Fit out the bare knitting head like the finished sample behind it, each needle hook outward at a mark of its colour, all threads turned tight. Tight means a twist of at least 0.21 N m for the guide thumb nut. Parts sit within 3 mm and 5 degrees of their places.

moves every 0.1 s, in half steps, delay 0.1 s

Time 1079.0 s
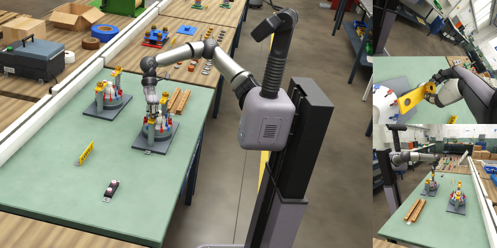C531 R491710614500600500517500401022t512522604i520557605m505557605r492534552e546656675

R500498498500610502500
R500498496498594502500r500500498
R500496496498560500500
R500496498498526500500
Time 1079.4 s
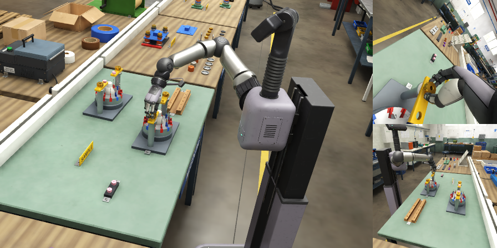C531 R491710614500600501458501409022t511522604i520557605m504556605r492534550e557655681

Rt505526490r500501498
hold
hold
hold
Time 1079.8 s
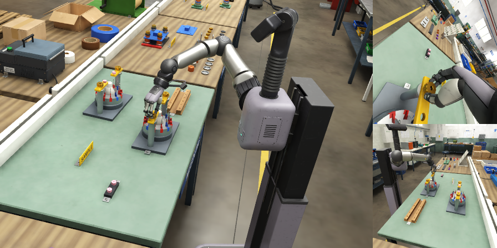C531 R492710614500600500443500418022t511522604i520556605m504556605r492535548e559654681

Rr499501499
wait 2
Rt503516495i498491497m500492497
Rt500503500i500499500m500499500r501500500
R500496498500498500500t500499500i500501500m500501500
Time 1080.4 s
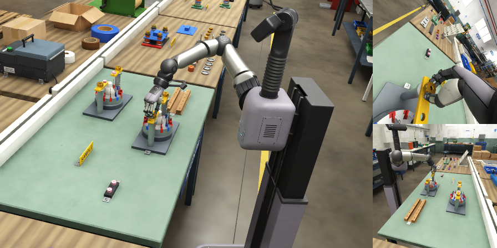C531 R491710614500600500443500418022t512522604i520557605m504556605r491536546e559654681

R500496498500494500500t500498500i500503500m500503500
R500498498500484500500t500497500i500504500m500504500
R500500498500476500500t500495500i500505500m500505500r500499502
R500500498500480500500r500498505
